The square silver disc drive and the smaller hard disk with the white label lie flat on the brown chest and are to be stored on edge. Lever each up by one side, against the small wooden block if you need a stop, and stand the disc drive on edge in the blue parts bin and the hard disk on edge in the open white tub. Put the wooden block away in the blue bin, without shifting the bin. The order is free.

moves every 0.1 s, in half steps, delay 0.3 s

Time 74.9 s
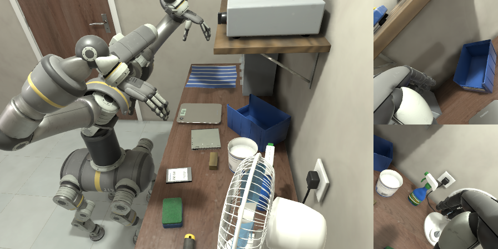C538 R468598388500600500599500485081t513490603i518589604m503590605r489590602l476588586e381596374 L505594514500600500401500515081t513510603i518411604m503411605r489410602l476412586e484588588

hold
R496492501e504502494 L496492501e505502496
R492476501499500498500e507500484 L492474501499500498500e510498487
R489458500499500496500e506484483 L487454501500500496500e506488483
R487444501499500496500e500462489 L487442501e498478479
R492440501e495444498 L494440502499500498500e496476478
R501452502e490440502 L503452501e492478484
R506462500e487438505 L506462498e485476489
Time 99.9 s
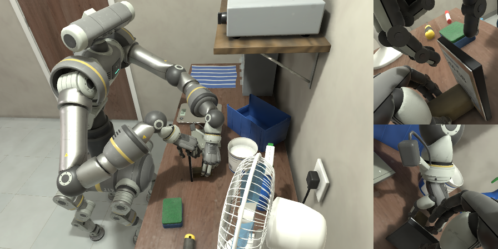C538 R491667414500600500600500505031t513516604i520559605m506560606r491534556l482533550e402648376 L503687414475597499497501600027t513480604i519440605m505441605r492464547l482465543e480632506

Rl501500500
R500502500
hold
Rt500501500i500499500m500498500
Rt500504500i500496500m500495500
hold
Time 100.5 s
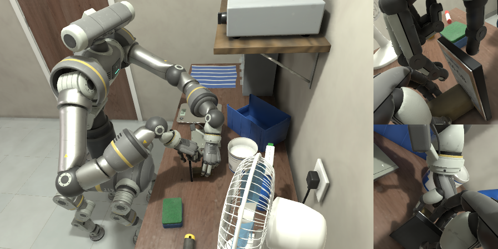C538 R491672414500600500600500505028t512519604i520560605m505560605r492534556l482533550e400650377 L503687414475597499497501600027t513480604i519440605m505441605r492464547l482465543e480632506

Rt500504500i500496500m500495500
Rt500503500i500496500m500495500
Rt500503500i500496500m500495500
Rt500503500i500496500m500495500
Rt500503500i500496500m500495500
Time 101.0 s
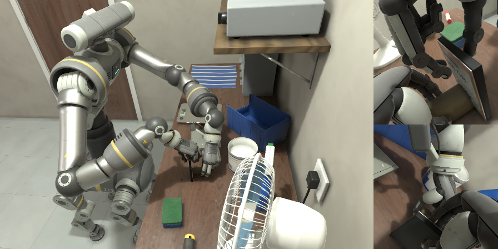C538 R491672414500600500600500505019t512523604i520555605m505554605r492534556l483533550e400650377 L503687414475597499497501600027t513480604i519440605m505441605r492464547l482465543e480632506

Rt500503500i500496500
Rt500504500i500496500
Rt500504500i500496500
Rt500505498i500498499m500496498r500500499
Rt502518493i498492497m499490495r500500498l500500498
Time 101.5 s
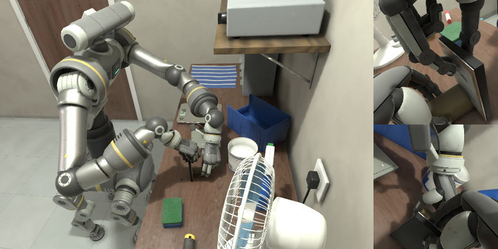C538 R491672414500600500600500505009t513527604i520549605m505548605r492534556l483533550e400650377 L503687414475597499497501600027t513480604i519440605m505441605r492464547l482465543e480632506

Rt504529485i497486493m498484491r500500497
Rt504530484i497485493m498484491l500500498
Rt504530483i498484492m498484490r500500498l501500498
Rt503530484m497484491r500500498
Rt503528486i500484493r500500498l500500498
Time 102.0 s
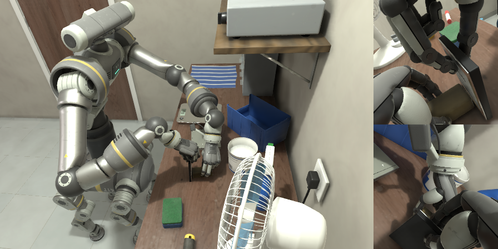C538 R491672414500600500600500505004t513530603i519547605m506546605r492534554l482533548e400650377 L503687414475597499497501600027t513480604i519440605m505441605r492464547l482465543e480632506

Rt502527486m499486492r500500498l500500498
Rt501526487i502485493m499487493r500500498 L500500504
Rt500525488m499488494r500500498l500500498 L507482523
Rt500524489i503485494m500489494r500500498 L512462549500496500500
Rt499523489i503486494r500501498l500501499 L514460574500484500500e549474605
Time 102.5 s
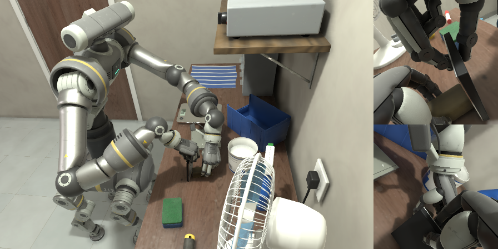C538 R491672414500600500600500505003t514531603i514547605m504544604r492533551l482533546e400650377 L503687414475597499497501600027t513480604i519440605m505441605r492464547l482465543e480632506

R501500502t499523490i502489495m498489494l500501499 L508472591500472500500
Rt498520491i501492496m497490494 L504484593501464502500t501480494
R500494500t498518493i501493497m497491495r499501499l500501499 L501490585499462503500
R502466499t499516494i500495498 L501492579501462502500
R504432500t500517494 L500492577500462500500e506470588
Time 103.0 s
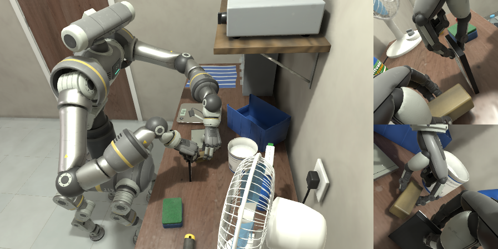C538 R491672414500600500600500505004t513530604i518546605m507545605r492534548l482534544e401650377 L505680431476597495482500598027t514480604i519440605m505441605r492464547l482465543e490627527

R513408501t502518493r500501499 L502492578498462501500e498474584
R522400502t502519492i499494497m501490494 L502494578499462503500
R539404506500500500500 L502494578501462502500
R555418509t502521491i498492497m500488493r500501500 L502496578501462502500
R577444511499500498500t502521491m498486493 L502494578501462502500t500481495m500510497
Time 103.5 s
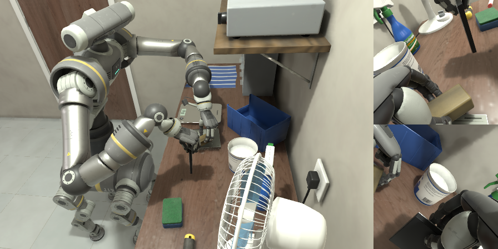C538 R493656414500600500600500505004t511530604i520547605m504546605r491535547l482535543e406646375 L506677453479597486449501586027t513480604i519440605m505441605r492464547l482465543e492620553

R595468513t503522490i498492497m497486492 L502494578500462500500
R605488515 L502496578500462500500e474504566
R605496515501500497500i499491496m501488493 L504494578500462500500e473500562
R602500514t503523490i498490496 L502494578501462502500e469500559
R596500514 L502494577501462502500t501483495i499508498m500509497e467502558
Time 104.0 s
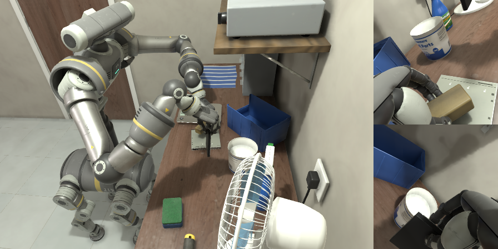C538 R512640417501600500600499505004t511530604i519547605m503546605r492536547l482535543e431642381 L507676474484597479422501563027t512480604i519440605m505441605r492464547l482465543e487622574

R584502512499502496500 L502494577500462500500e465500554
R568502508 L502494578500462500500e465498552
R537502503 L502494578500462500500e464498550
L501496575500462500500t502481494e463498544
R500502500t503522491 L502506566500468500500e467500536
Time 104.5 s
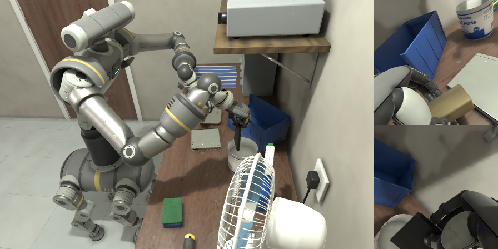C538 R537640421502600500600498504004t511530604i519547605m503546605r492536547l482535543e450639393 L508674495492596475405501531027t512480604i519440605m505441605r492464547l482465543e478622590

L501514553501474502500i500509498m500510496
L501516530501486502500t502480494
R502500499 L501506508t502479494i499510498m500511496
Rt502521491m501488494 L498500501502500499500
hold
